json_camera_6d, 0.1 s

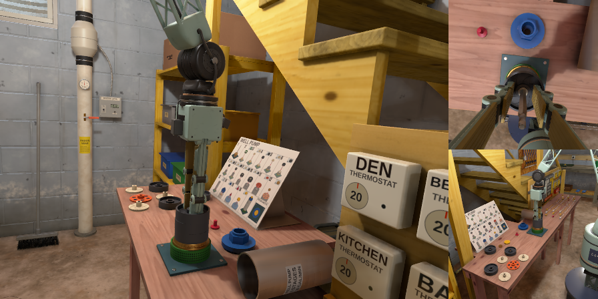R -77 133 709, -7 99 15, 40 17 -90, 39. Camera 386, 7 -99 -15
{"arm": {"position": [-0.077, 0.133, 0.709], "rotation": [0.914, 0.001, 0.405, 0.399, 0.169, -0.901], "gripper": 0.039}}

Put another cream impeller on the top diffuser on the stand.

{"arm": {"position": [-0.081, 0.122, 0.705], "rotation": [0.914, 0.002, 0.405, 0.399, 0.168, -0.901], "gripper": 0.039}}
